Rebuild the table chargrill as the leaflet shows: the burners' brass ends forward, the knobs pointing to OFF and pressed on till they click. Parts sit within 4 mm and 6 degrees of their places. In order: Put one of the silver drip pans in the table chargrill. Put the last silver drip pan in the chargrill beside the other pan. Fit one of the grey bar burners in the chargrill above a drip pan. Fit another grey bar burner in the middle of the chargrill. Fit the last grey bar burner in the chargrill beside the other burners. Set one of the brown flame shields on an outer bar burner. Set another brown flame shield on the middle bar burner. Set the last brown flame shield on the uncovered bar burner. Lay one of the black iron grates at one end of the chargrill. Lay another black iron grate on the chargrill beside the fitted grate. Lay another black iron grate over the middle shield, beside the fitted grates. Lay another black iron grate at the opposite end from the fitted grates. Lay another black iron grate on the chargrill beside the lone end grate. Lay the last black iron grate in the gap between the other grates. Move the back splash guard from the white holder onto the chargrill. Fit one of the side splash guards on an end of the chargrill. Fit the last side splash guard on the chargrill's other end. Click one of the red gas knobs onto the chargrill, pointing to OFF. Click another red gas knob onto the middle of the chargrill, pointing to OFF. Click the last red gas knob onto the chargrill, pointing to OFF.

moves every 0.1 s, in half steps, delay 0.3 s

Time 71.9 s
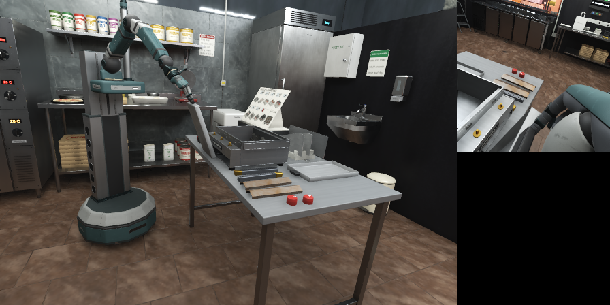C516 R450528578543589516537500407030t515513624i515571625m507545563e358431638

R444528480497498510500
R438536477497500510500
R434542475497500510500
R435546473497500510500
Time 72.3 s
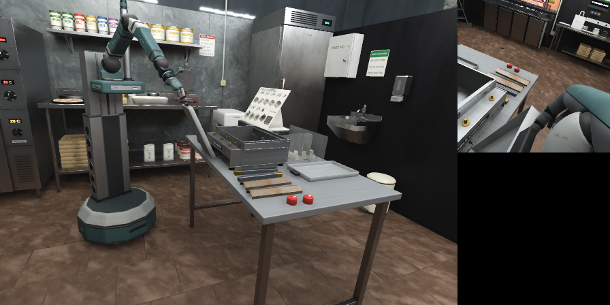C516 R442531575539591515537500407030t515513624i515571625m507545563e355430637

R439550473497500510500
R442554476497498510500
R444558478497498510500
R448560478497500508500
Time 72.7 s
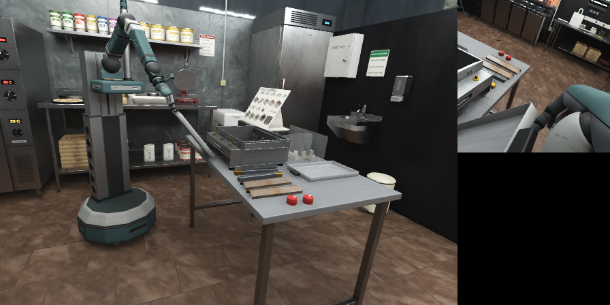C516 R428541569532594512536500407030t515513624i515571625m507545563e352431633

R452560479497500508500
R458562481
R465556486499500506500
R475544489500500504500
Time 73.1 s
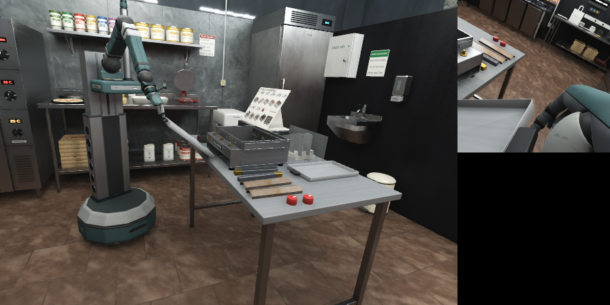C516 R417554565526596510537500407030t515513624i515571625m507545563e352435627

R483532492
R487522495500500502500
hold
R496502498
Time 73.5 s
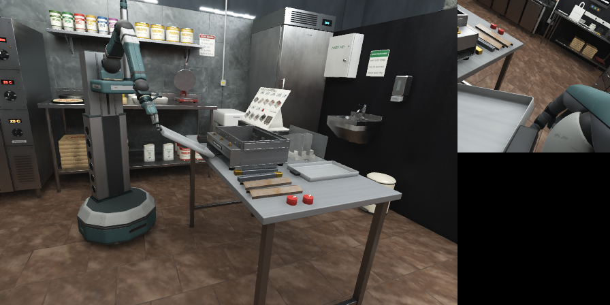C516 R410565562523597509537500407030t515513624i515571625m507545563e352442622

hold
hold
hold
hold
R498496498t502535491
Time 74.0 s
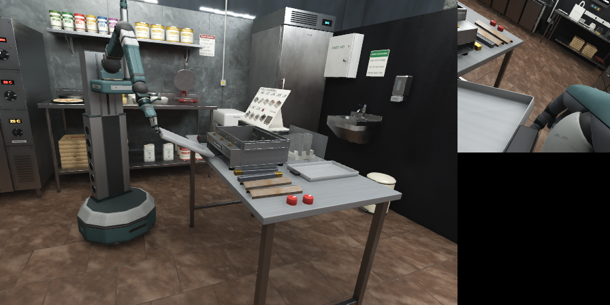C516 R409567562522597509537500407030t515513624i515571625m507545563e352444620

hold
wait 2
R494512499500500502500
R490526497
R488542497500500502500
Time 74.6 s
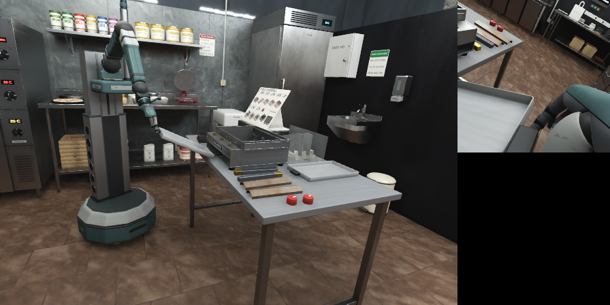C516 R409567562522597509537500407030t514513624i515571625m507545563e352444620

R488554497
R486568496500500502500
R487576495
R488580497500500502500
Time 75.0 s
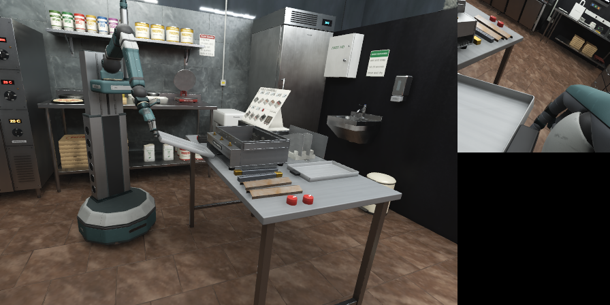C516 R407574561521597509537500407030t514513624i515571625m507545563e353447619

R492582497
R498584498
R502584500
R506582503
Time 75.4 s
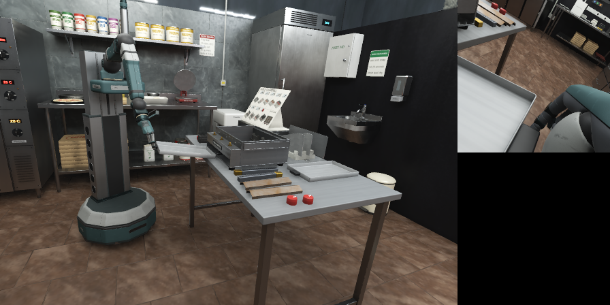C516 R405591561520598509537501407030t514513624i515571625m507545563e355460614

R510580505
R513578505500500498500
R515576506
R519568508500500498500
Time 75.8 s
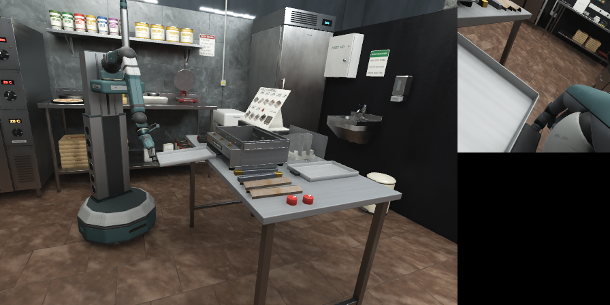C516 R406609561520598509537501407030t513513624i515571625m507545563e358477611

R521560508500500496500
R521550508
R521540508500500496500
R519524508
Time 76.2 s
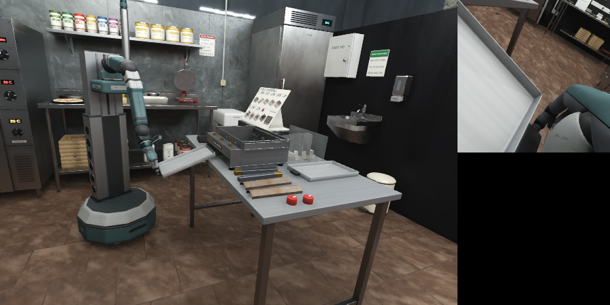C516 R409625562522597510537501407030t513513624i514571625m507545563e359494612

R517508506500500498500
R512498503
hold
Rt507535491
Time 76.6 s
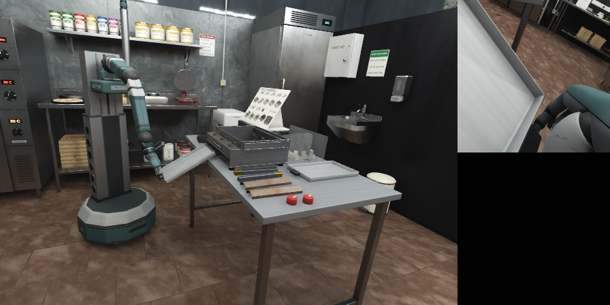C516 R413633564524596510537500407030t512513624i514571625m507545563e360505615

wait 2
R495502491
R488504483498500504500
R480486482
R477460485498500504500
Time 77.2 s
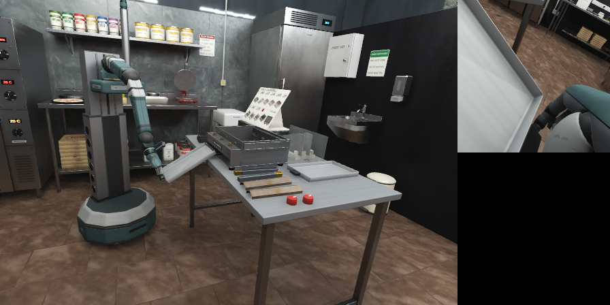C516 R414634564525596510537500407030t512513624i515571625m507545563e360506615

R477442487500500504500
R475436489500500504500
R475434489500500504500
R475436489500500504500
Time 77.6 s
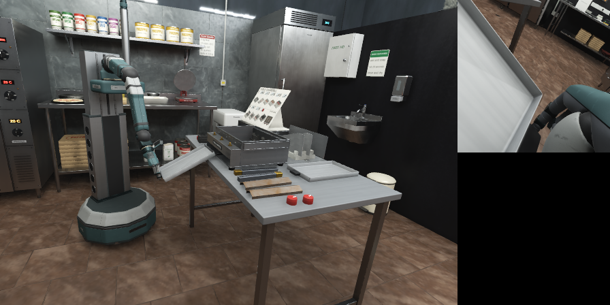C516 R410629561523597508537499407030t513513624i515571625m507545563e359502613

R475434489500500504500
R477436491500500504500
R490446499
R505464507502502500500
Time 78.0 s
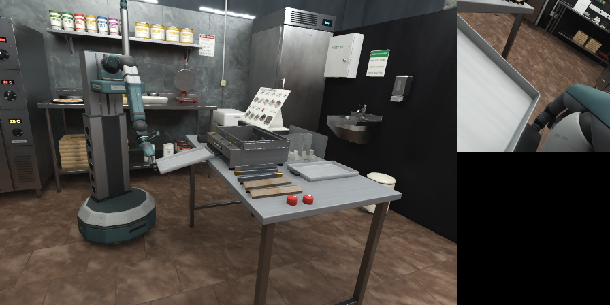C516 R405616559520598507537499407030t513513624i515571625m507545563e358487610

R519508512502502498500
R527552513502500496500
R525576513500500496500
R519574508500500496500
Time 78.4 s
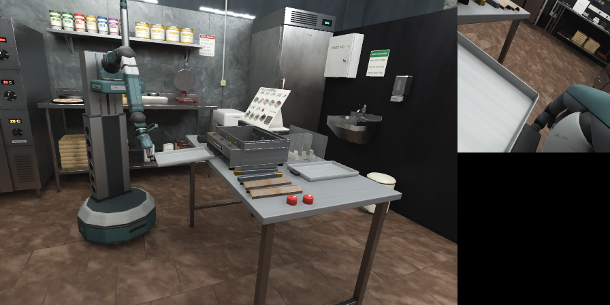C516 R404606559519598508537500407030t514513624i515571625m507545563e357476610

R519568510
R521562510500500496500t506535491
R523554509
R523542509500500496500
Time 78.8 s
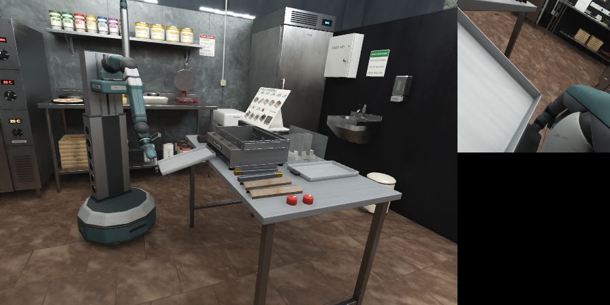C516 R409622561521597509537500407030t513513624i515571625m507545563e359490611

R521522508
R517506508500500496500
R512500503
hold
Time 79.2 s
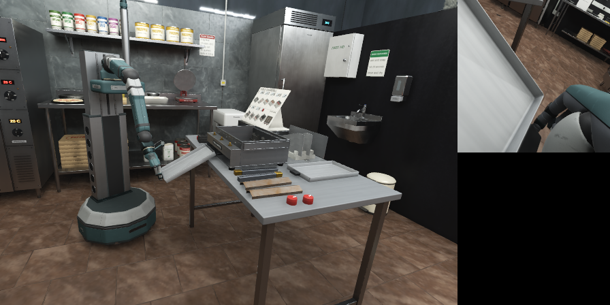C516 R413633563524597510537500407030t514513624i515571625m507545563e360504614

hold
hold
R494484497
R489470495500502502500
R483454492
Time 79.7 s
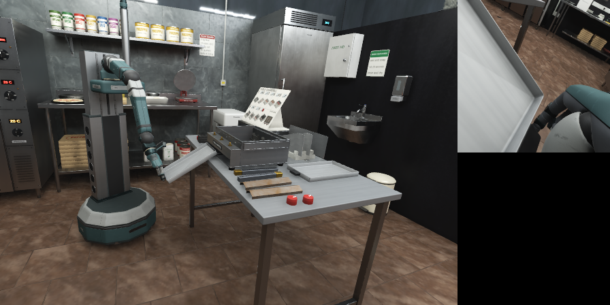C516 R415633564525596510537500407030t514513624i515571625m507545563e360506616

R481444492500500504500
R483434492
R485426492500500504500
R489422495
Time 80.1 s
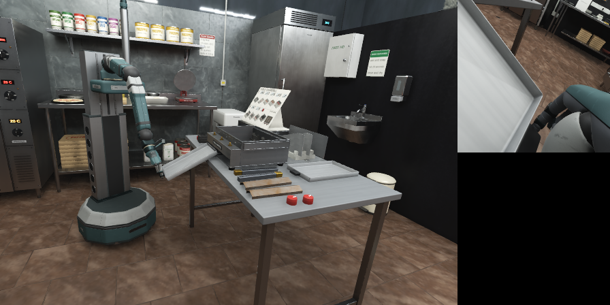C516 R414628563525596509537500407030t514513624i515571625m507545563e361500614

R496422500
R511426505502500498500
R529432511502500496500
R548446519503500492500
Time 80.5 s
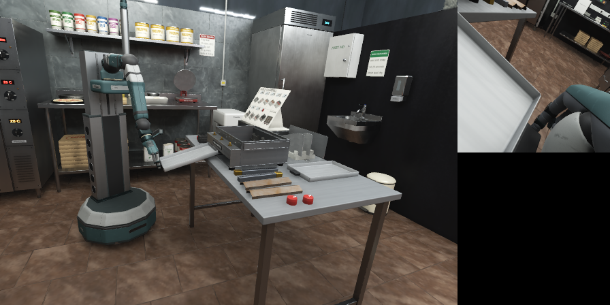C516 R410613562523597509537500407030t514513624i515571625m507545563e360484612

R565462527505500490500
R577476533505500489500
R583484535505500487500
R582492537505500487500
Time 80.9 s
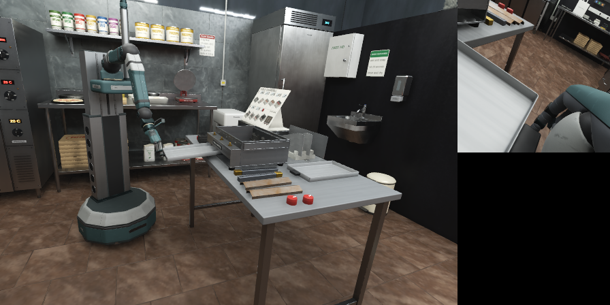C516 R416599564525596510537500407030t514513624i515571625m507545563e361471615

R585496535504500484500
R585500535504500484500
R585500535505500487500
R585500533505500487500
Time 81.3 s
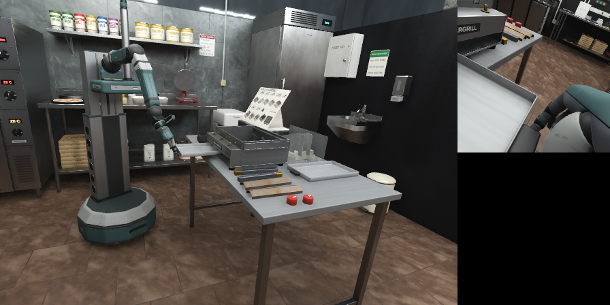C516 R433595571533593513537500407030t515513624i515571625m507545563e368472621

R583500533506500485500
R579502533506500485500
R573502530505500487500
R561500527505500489500
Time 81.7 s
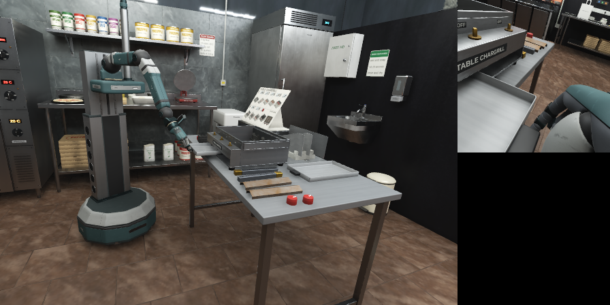C516 R452595578543589517537500407030t515513624i515571625m507545563e373479627

R550500522505500490500
R538500516503500492500
R527500511503500494500
R521500510
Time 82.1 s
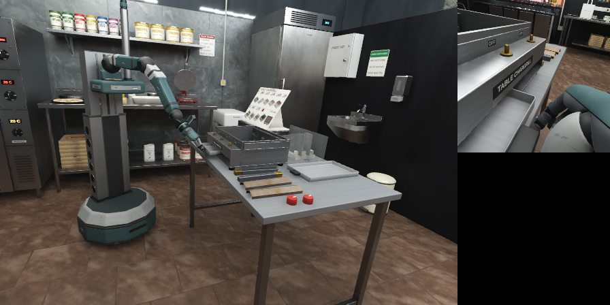C516 R467595585550584520537500407030t515513624i515571625m507545563e377488632

R519500508500500496500
hold
R504500502
hold
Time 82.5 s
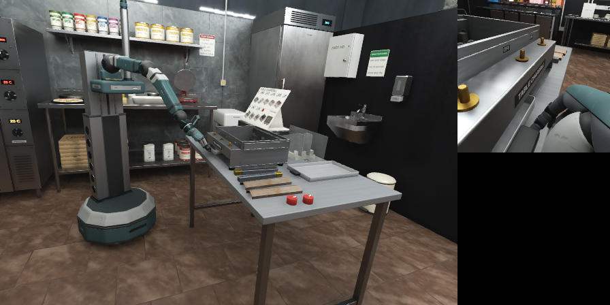C516 R474595588553582521537500407030t515513624i515571625m507545563e379492634

hold
Rt501518497i502483496
Rt500499500i500499500
Rt500498500i500502500
Rt500496500i500504500
Rt500496500i500508500m500499503
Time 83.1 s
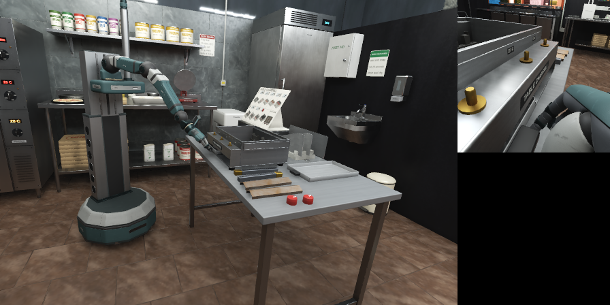C516 R475595588554581521537500407031t515512624i514572625m507545563e379493635

Rt500498500i501508500m500499507
Rt500503500i501505500m500498507
Rt500505500i501501500m500500506
Rm500500505
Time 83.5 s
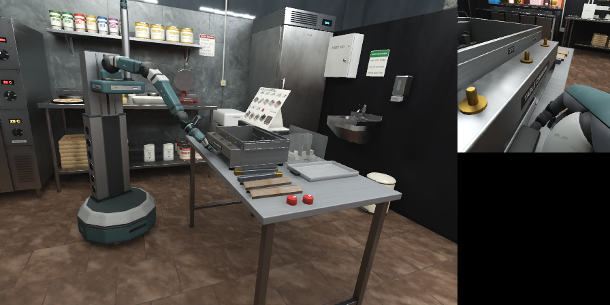C516 R475595588554581521537500407038t515508624i514578625m507544564e379493635

hold
Rt500502500
Rt500502500
Rt500503500
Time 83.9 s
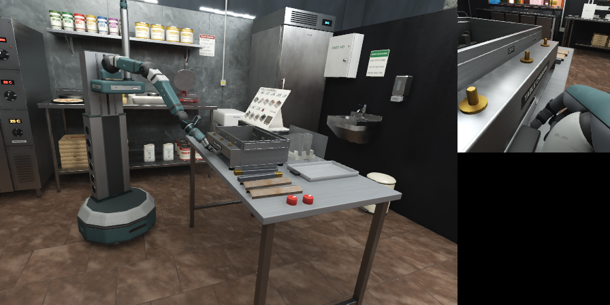C516 R475595588554581522537500407036t515511624i515581625m507543573e379493635

hold
Rm500500501
hold
Rt500503500
R502500500
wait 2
R500478498
R500454498
R498438500
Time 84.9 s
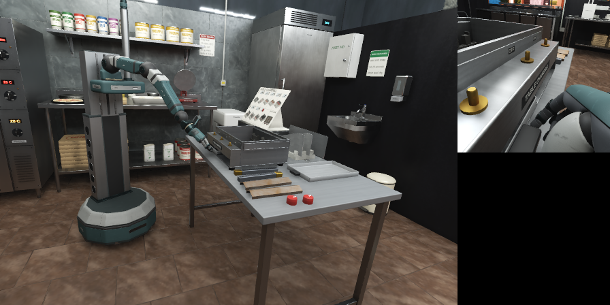C516 R476595588554581522537500407033t515513624i515581625m507543574e379494635

R498432500t501500500
R500420500t500498500
R504410504
R514412524498492504500t500498500
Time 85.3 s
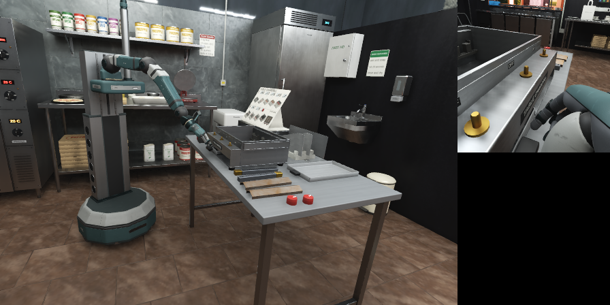C516 R476587588555581521537499407032t515515624i515581625m507543574e379485634

R527422545493484505500t500497500i500502500
R541440567489478507500
R551452582487472509500t500497500i500503500
R555458588485470508500
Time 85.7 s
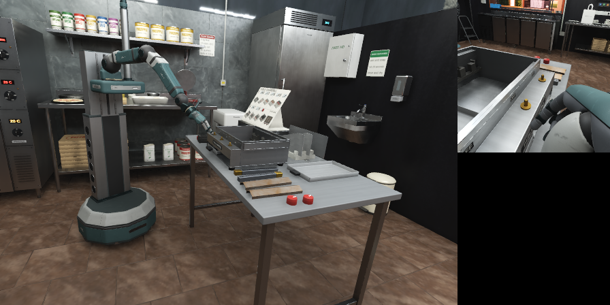C516 R476569590554581522539499408034t515513624i515581625m507543574e378469636

R555458590485470506500t500498500i500502500
R553460590485470506500
R552460592485470506500t500498500i500502500
R546466596483470506500
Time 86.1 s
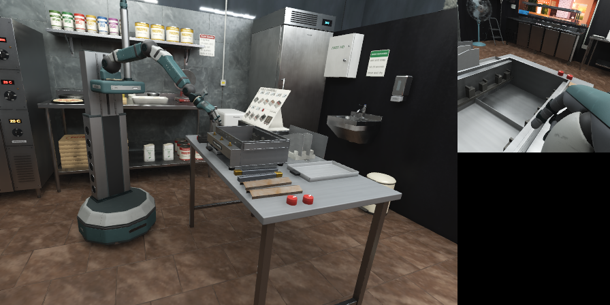C516 R486557606545586523556493417038t515510624i515584625m507543574e380462644

R539474601483468504500i500501500
R529486606483468504500
R520496609483468504500
R518500609483468504500
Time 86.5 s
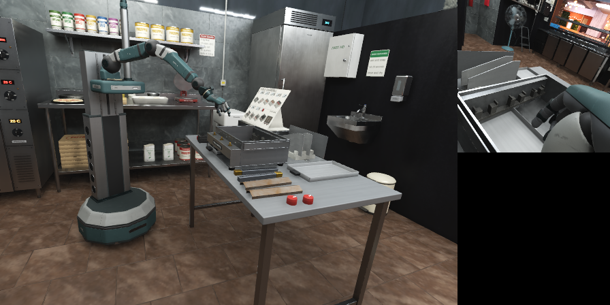C516 R496550625535591521573487433041t515508624i515586625m507543574e383460653

R516500608484468502500
R514500610484468502500
R512500610484470502500
R508500612484468502500
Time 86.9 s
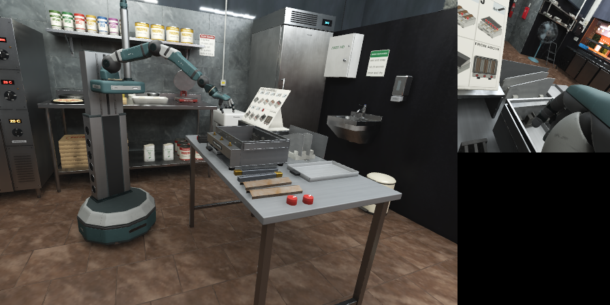C516 R501548647528595516587482455041t515508624i515586625m507543574e385459663

R502500611482468502500
R498500610482468500500
R494500610484470500500
R492498608484470500500
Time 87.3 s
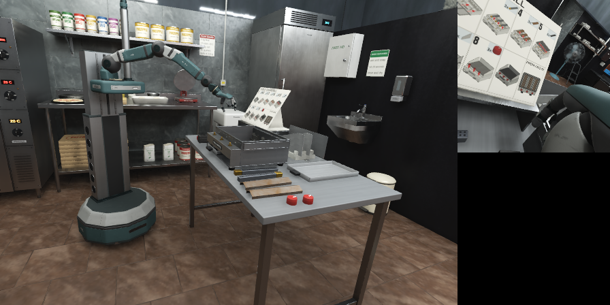C516 R503548670523597510596480479041t515508624i515586625m507543574e386460673

R490498608482468498500
R488500607482468498500
R488500607482468498500
R484498609484468498500
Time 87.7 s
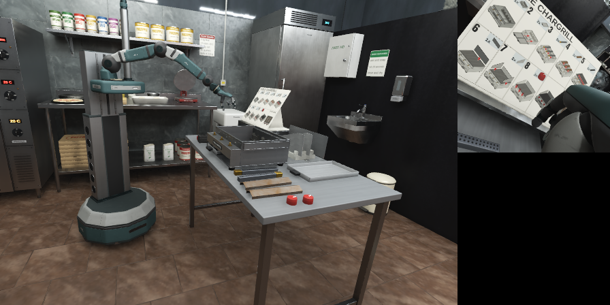C516 R502548693521598502598479505041t515508624i515586625m507543574e386460682

R478498606484470498500
R472498606484468496500
R471498603482468496500
R469498603482468496500
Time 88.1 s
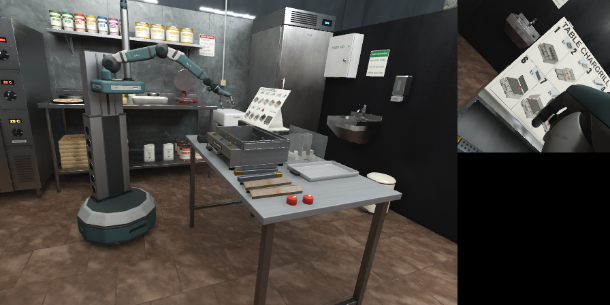C516 R499548715523597494593480531041t515508624i515586625m507543574e385460692

R469498603485470494500
R469498595487472495500
R473498582487474495500
R479498564490480497500
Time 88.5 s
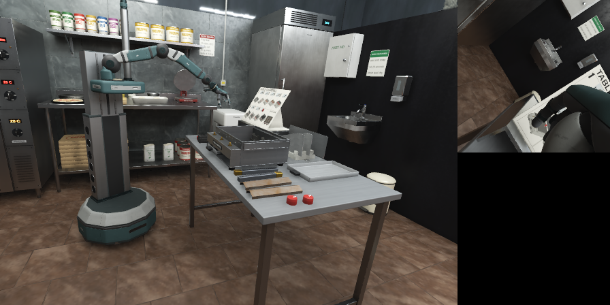C516 R494548737528595487582483554041t515508624i515586625m507543574e383460702

R485500545494486497500
R491500525
R497498508500498500500
hold
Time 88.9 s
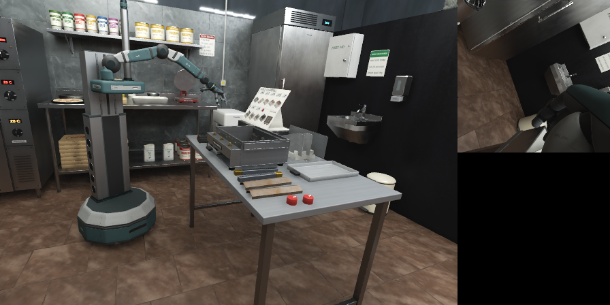C516 R488547754535592484570486570041t515508624i515586625m507543574e380460709

hold
B501500500
B504500498
B509500496
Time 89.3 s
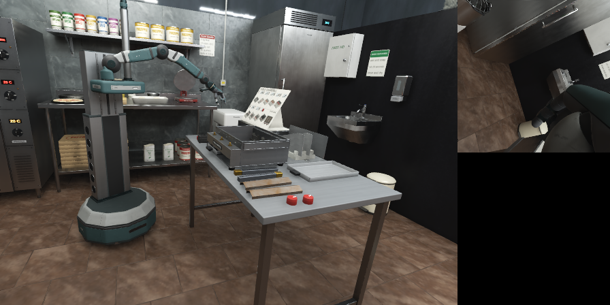C516 R487547757536592484568487572041t515508624i515586625m507543574e380461711

B514500493
B519500491
B523500489
R500500500 B527500487
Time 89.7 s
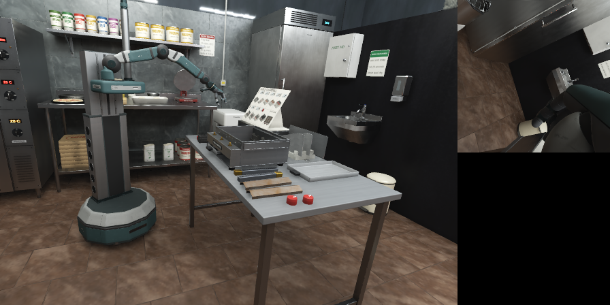C516 R489547755536592484568487572041t515508624i515586625m507543574e381461709

B532500485
B536499483
B540499481
B544499480
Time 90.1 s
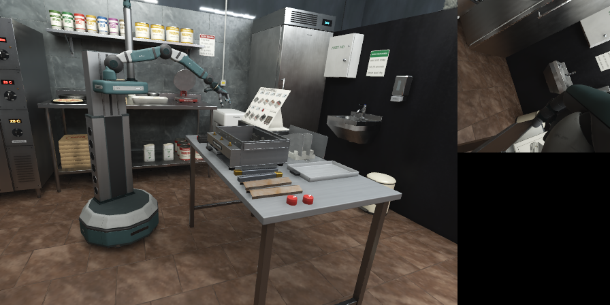C516 R498547743535592482570487570041t515508624i515586625m507543574e389461700

R500500498 B549499479
B552499477
B555499475
B558498473
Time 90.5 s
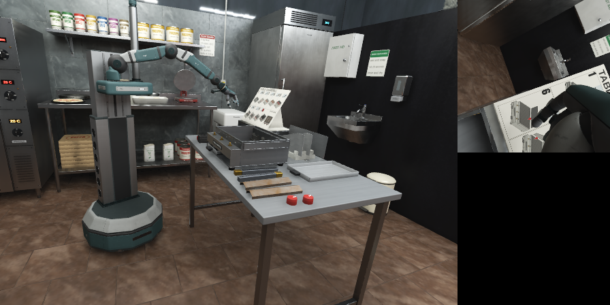C516 R514547720534592481574487566041t515508624i515586625m507543574e403461683

B561498472
B564498472
B567498471
B569498470
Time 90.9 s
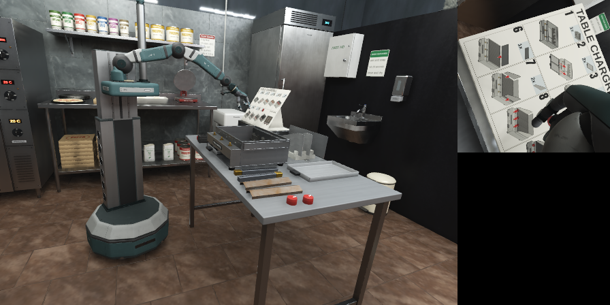C516 R534547687532592478579487560041t515508624i515586625m507543574e420461659

B571498469
B572498467
B573498467
B575498466
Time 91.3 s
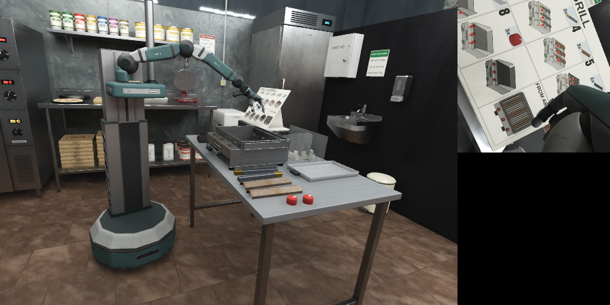C516 R554547646530592475584487553041t515508624i515586625m507543574e438461629

R498498498500500500500 B575497465
B575497465
R498498500 B576497467
B576498468
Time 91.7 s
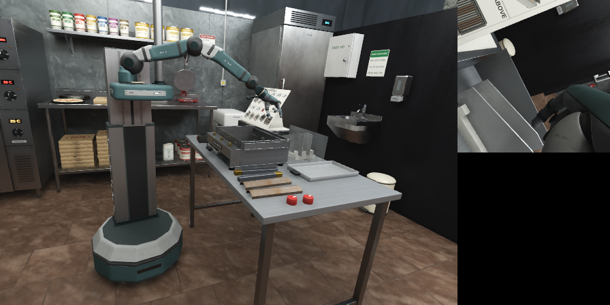C516 R571547599528592472589487544041t515508624i515586625m507543574e454461593

B575498467
B575497466
B573497466
B572498469
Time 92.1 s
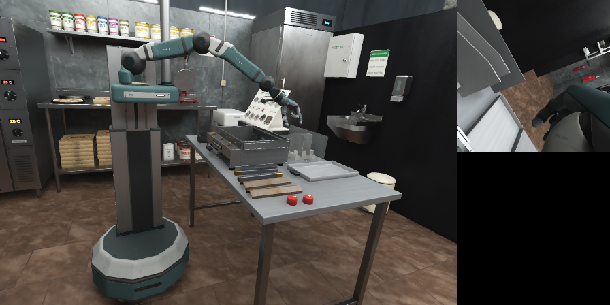C516 R584547548524592470593487534041t515508624i515586625m507543574e467461554

B570498470
B568498469
B566498470
B564498471
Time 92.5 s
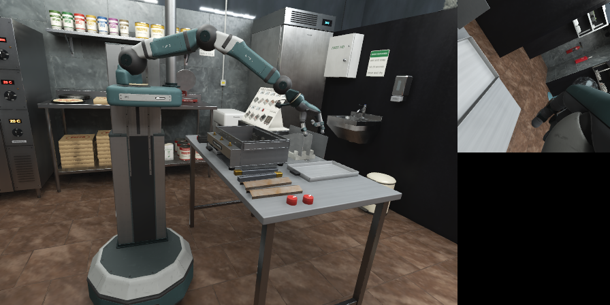C516 R592547497521592467596487525041t515508624i515586625m507543574e476461516

B562498472
B557498475
B554498476
B551498478
